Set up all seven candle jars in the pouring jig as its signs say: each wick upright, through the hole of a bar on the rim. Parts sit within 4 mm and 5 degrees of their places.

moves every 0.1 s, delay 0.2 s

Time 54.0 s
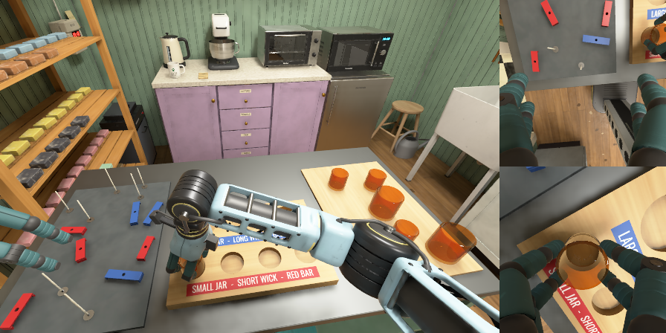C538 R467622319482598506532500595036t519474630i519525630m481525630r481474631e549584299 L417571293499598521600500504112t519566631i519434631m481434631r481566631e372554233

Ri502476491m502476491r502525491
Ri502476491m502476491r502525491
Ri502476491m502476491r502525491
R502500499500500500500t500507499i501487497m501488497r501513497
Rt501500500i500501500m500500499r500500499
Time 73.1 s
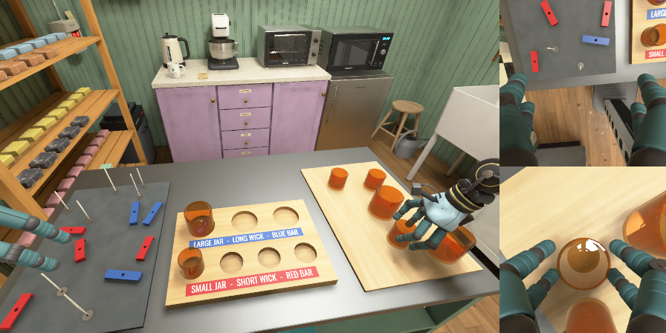C538 R599623340465593514537500593056t519464631i519536631m481536631r481464631e623568256 L417571293499598521600500504112t519566631i519434631m481434631r481566631e372554233

Rt500501500i500499500m500499500r500501500
Rt500508500i500493500m500493500r500507500
Rt500509499i500487498m500487498r500513498
Rt500505500i500495500m500495500r500505500
Rt500504500i500495500m500495500r500504500
Rt500508499i500488498m500487498r500513498
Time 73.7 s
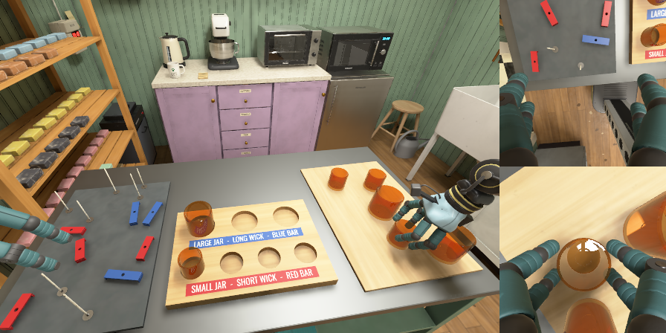C538 R599623340465593514537500593042t519471630i519529630m481529630r481471631e623568256 L417571293499598521600500504112t519566631i519434631m481434631r481566631e372554233

Rt500519495i500471490m500471490r500530490
Rt500528489i500458479m500458479r500542479
Rt499526490i500460481m500460480r500540480
R495495498t499518494i500470488m500469488r500531488
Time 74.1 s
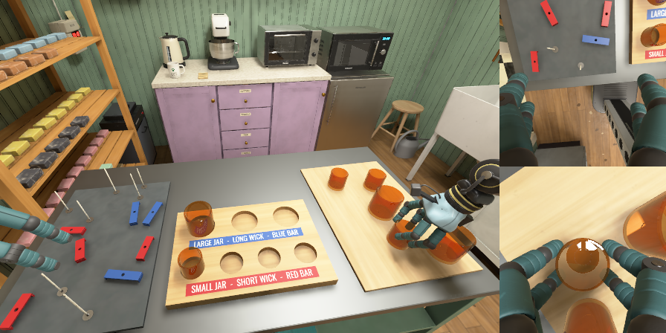C538 R599623340465593514537500593037t519474630i519527631m481527631r481473631e623568256 L417571293499598521600500504112t519566631i519434631m481434631r481566631e372554233

R488488497t499512497i500477492m500476492r500524492
R475483495t499511497i500478493m500477493r500523493
R459482492i500479493
R445485490t499512497i500478493m500476492r500524492
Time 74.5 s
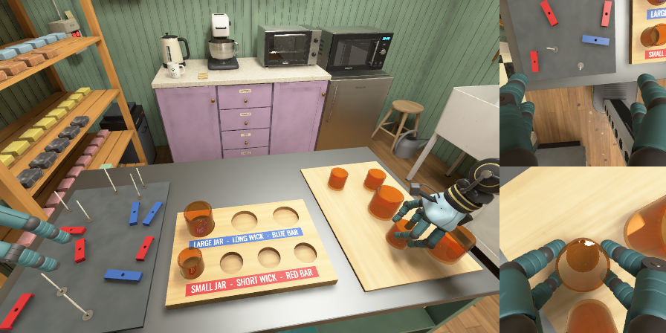C538 R596621339466593514537500593036t519474630i519526630m481527631r481473631e623567255 L417571293499598521600500504112t519566631i519434631m481434631r481566631e372554233

R436489489t499515496i500475491m500473490r500527490
R432492489499500500500t499517495i500472489m500470488r500531488
R431494488t499518494i500470488m500469487r500532487
R431494488500499500500
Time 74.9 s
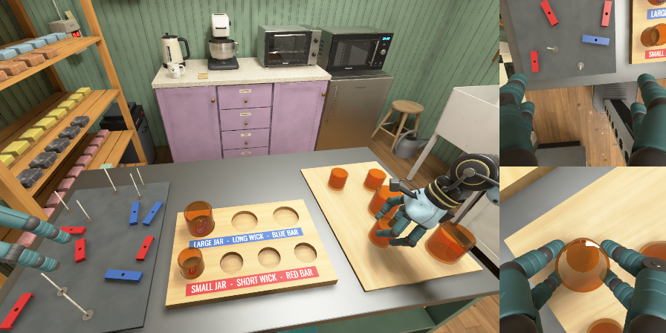C538 R575616336466593514537500593036t519474630i519526630m481527631r481473631e623568258 L417571293499598521600500504112t519566631i519434631m481434631r481566631e372554233

R431495488500499500500i500471488
R431495488
R431494488500500500500
R431494488500500500500
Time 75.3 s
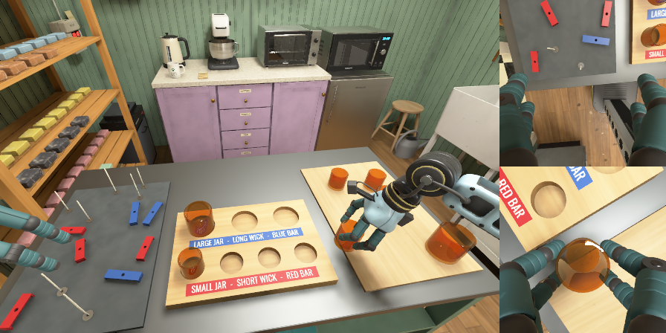C538 R554615333467593513537500593035t519474630i519526630m481527631r481473631e617575267 L417571293499598521600500504112t519566631i519434631m481434631r481566631e372554233

R431494488
R431495488
R431494488500499500500
R431495488
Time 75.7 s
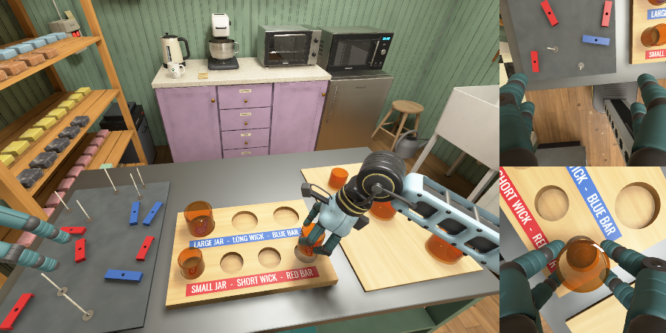C538 R530613329468594513537500593035t519474630i519526630m481527631r481473631e605582280 L417571293499598521600500504112t519566631i519434631m481434631r481566631e372554233

R432495488500500500500
R436498488500500500500
R442500489500500500500
R455506491
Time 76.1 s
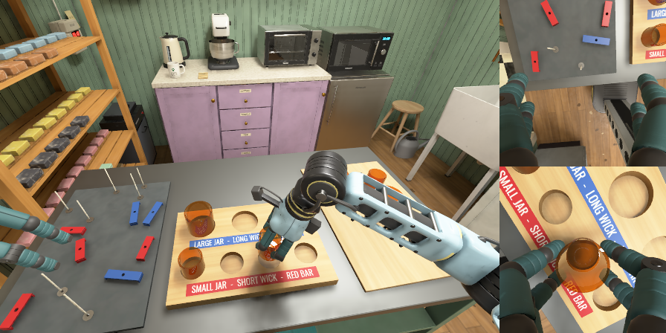C538 R506611325468594512536500593035t519474630i519526630m481527631r481473631e588585292 L417571293499598521600500504112t519566631i519434631m481434631r481566631e372554232

R469511494
R484511497
R494507498
hold
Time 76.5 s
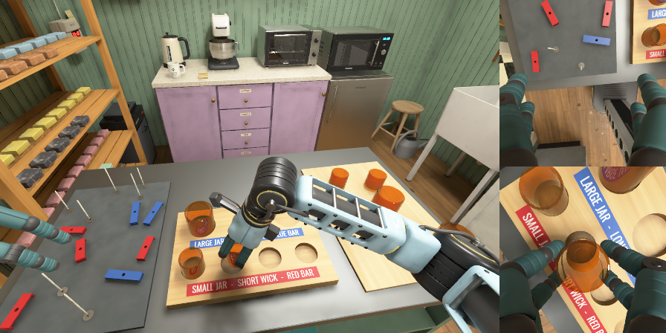C538 R490614322469594512536500593035t519474630i519526630m481527631r481473631e577586295 L417571293499598521600500504112t519566631i519434631m481434631r481566631e372554232

hold
R501500499
hold
hold
hold
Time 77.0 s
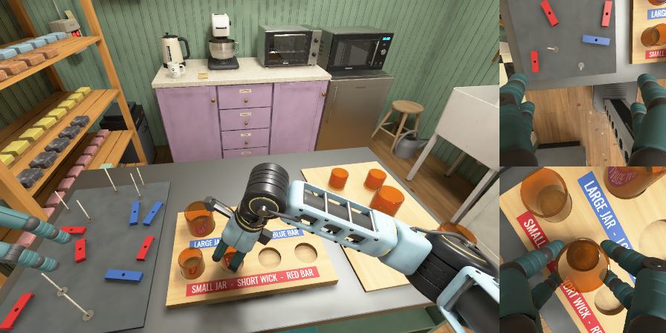C538 R489615322468594512536500593035t519474630i519526630m481527631r481473631e577587295 L417571293499598521600500504112t519566631i519434631m481434631r481566631e372554232

R503499499
hold
hold
hold
hold
